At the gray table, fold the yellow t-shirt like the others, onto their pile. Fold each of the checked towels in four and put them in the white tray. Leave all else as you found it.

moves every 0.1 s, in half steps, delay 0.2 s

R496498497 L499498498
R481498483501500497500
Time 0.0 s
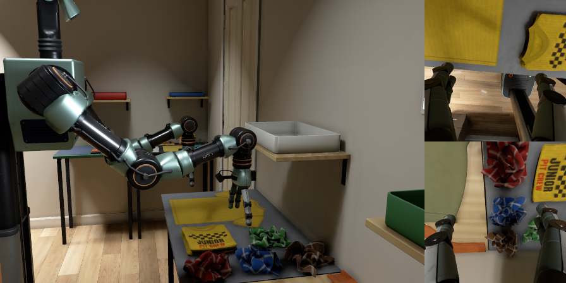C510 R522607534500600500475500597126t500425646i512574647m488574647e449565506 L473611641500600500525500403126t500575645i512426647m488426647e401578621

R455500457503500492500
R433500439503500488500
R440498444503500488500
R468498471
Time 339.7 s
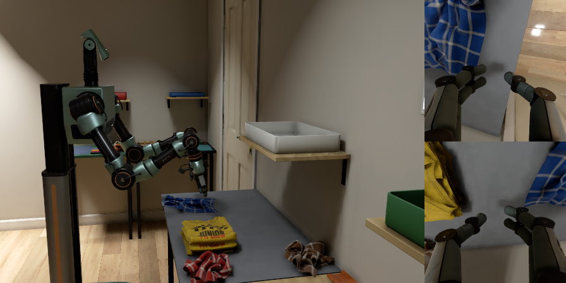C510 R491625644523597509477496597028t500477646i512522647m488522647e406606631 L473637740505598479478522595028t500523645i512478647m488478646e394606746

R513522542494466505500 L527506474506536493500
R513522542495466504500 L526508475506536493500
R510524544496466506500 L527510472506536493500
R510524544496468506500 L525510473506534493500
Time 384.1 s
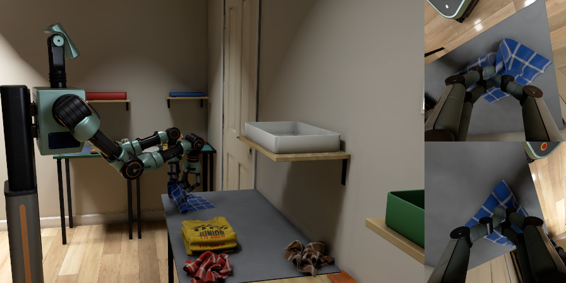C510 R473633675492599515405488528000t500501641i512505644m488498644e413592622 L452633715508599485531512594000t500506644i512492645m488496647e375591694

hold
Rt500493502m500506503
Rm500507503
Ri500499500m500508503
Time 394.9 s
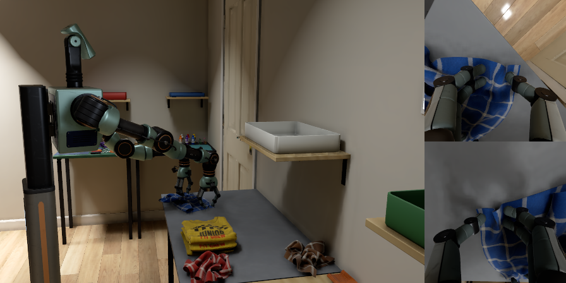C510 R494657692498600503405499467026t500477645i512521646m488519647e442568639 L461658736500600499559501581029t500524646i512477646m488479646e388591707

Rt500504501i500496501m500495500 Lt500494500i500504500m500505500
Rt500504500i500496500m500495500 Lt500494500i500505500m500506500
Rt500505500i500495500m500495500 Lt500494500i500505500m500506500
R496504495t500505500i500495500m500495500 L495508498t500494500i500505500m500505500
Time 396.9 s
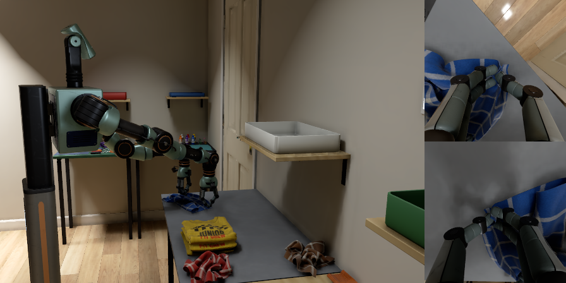C510 R494658692498600503405499467000t500489645i512501645m488501647e442568639 L461657735499600499559501581000t500508646i512496647m488495647e388591707

L495508498
hold
hold
R494488496498500501500 L496492497500502500500
R494472496496500500500 L498476496
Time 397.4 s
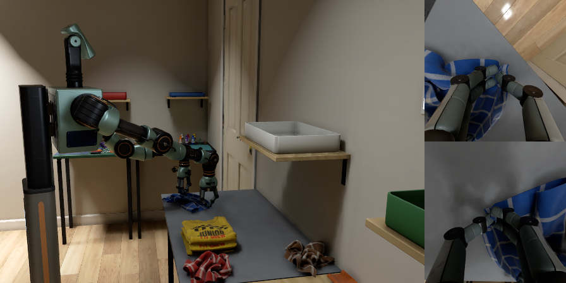C510 R494658692498600503405499467000t500490645i512501645m488501647e442569639 L461657735500600499559501581000t500508646i512496646m488495647e388592707

R495458498496500497500 L501460497499502498500
R496446495 L503448496498502496500
R497438493500500500500 L504438494498504496500
R504432494501502502500 L508434494496504497500
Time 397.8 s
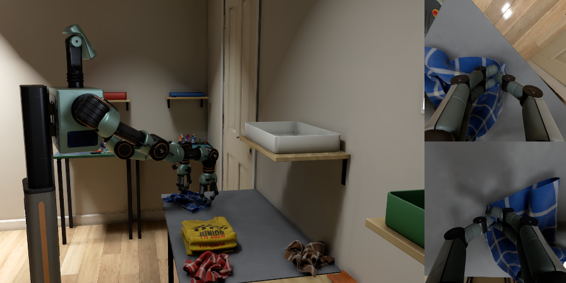C510 R493652692498600501406499467000t500490645i512501645m488501647e437576638 L462652735500600498560501580000t500508646i512496646m488495647e387592706

R507432492504502503500 L514434496497504499500
R510434493504502503500 L516434497497506499500
R507436492503502501500 L515436495497506499500
R510434493 L516434497499506498500
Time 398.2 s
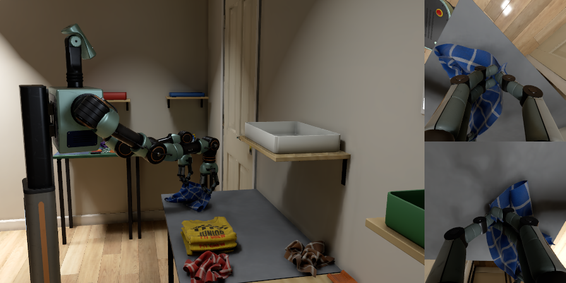C510 R494639691497600503405498468000t500490645i512501645m488501647e435579637 L464639734502600497562502578000t500508646i512496646m488495647e389591706

R513436494 L519436498499506498500
R518436496502502499500 L521438499499506498500
R521438497 L525438501501504497500
R523442498 L528440502502504499500
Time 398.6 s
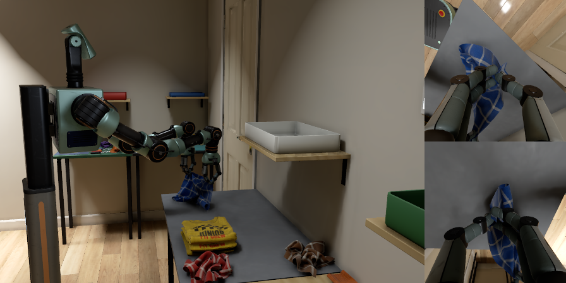C510 R497626690497600504405499469000t500490645i512501645m488501647e436577637 L468626734503600495566502575000t500508646i512496646m488495647e393586707

R524440500 L529440502502506499500
R525440501501502497500 L530440503501506497500
R525444501503502496500 L531444505503506496500
R528444502503502496500 L533444509503506496500
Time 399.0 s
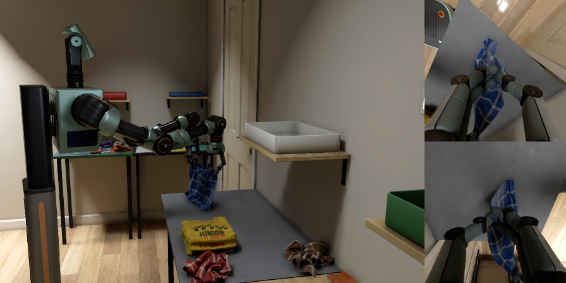C510 R503613690498600505405499470000t500490645i512501645m488501647e442570638 L474614734504600496569500573000t500508646i512496646m488495647e399577709

R530446503502502495500 L535446508502504495500
R532448507506502493500 L538446511503504492500
R532452507506502490500 L539452512504504489500
R535452508508504489500 L542452513506504488500
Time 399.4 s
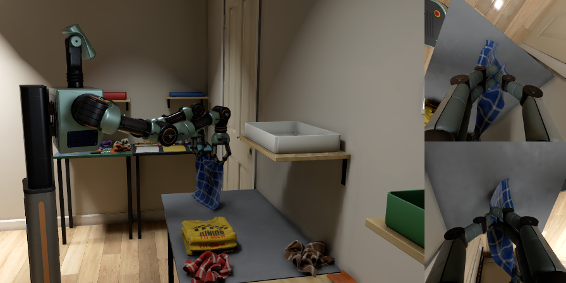C510 R509602691501600506404503471000t500490645i512501645m488501647e447561638 L482603736506600497571497570000t500508646i512496646m488495647e405566712

R537452509508506489500 L542454513507504486500
R537456509509506487500 L544456513507502486500
R537460509509504487500 L544460513507502486500
R527472505506502490500 L529470510506502488500
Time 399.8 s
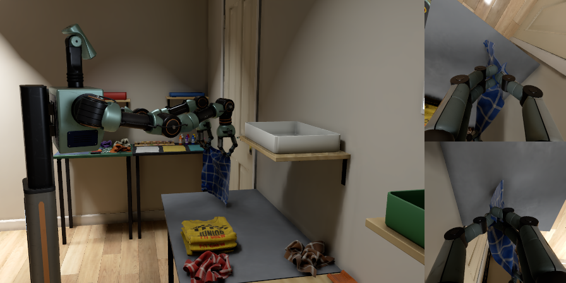C510 R518593693508599512404511475000t500490644i512501645m488501647e450552638 L492594739515599501573489568000t500508646i512496646m488495647e408553714

R511484499504502494500 L509486505
L497496499501500497500
R495500498
hold
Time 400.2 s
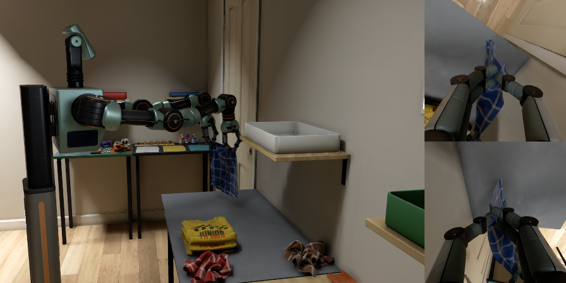C510 R523588694515598515404518477000t500490644i512501645m488501647e452546638 L498589741520598503573482567000t500508646i512496646m488495647e410542716

hold
hold
hold
R494498496 L492498497
